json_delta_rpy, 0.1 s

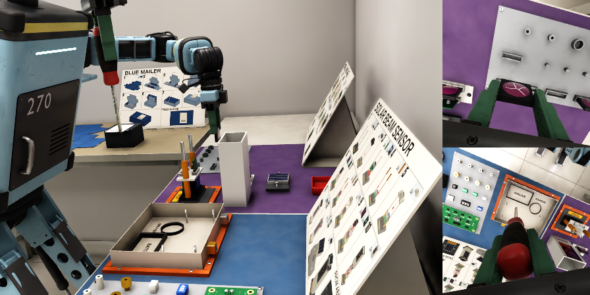R 384 -227 401, 2 1 -100, -57 82 0, 29. L 440 306 130, 1 1 -100, 0 100 1, 43. Base. Camera 723 -927 428, -21 94 -28, 98 19 -9

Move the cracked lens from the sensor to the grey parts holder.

{"right": {"grip": 0.00}, "left": {"position": {"x": 7.5, "y": 20.9, "z": -9.2}, "rotation": {"roll": 0.2, "pitch": 0.2, "yaw": 0.0}, "grip": 0.35}}
